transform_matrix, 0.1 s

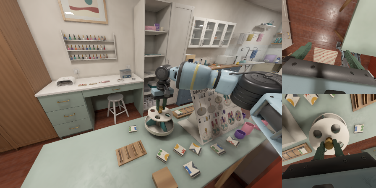R 599 -313 158, 0 0 -100, 14 99 0, 28. L 344 429 169, 1 0 -100, 0 -100 0, 110. Base. Camera 215 -34 474, 83 -33 -44, -37 -93 0
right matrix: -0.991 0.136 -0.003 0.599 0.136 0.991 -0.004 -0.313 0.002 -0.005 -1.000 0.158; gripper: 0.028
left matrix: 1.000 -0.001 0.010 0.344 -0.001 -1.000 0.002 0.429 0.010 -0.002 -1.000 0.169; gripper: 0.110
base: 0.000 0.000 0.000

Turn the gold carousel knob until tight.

right matrix: -0.982 0.187 -0.003 0.600 0.187 0.982 -0.004 -0.314 0.002 -0.004 -1.000 0.156; gripper: 0.000
